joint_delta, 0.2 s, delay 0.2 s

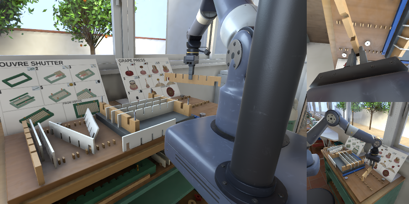R joints 24 56 53 0 71 118, 604 -238 172, 0 0 -100, -62 79 0, 12. Torso joints 513. Base. Camera -182 360 317, 87 -40 -29, -42 -91 2

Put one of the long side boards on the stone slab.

R405436621502445397488 B500500500
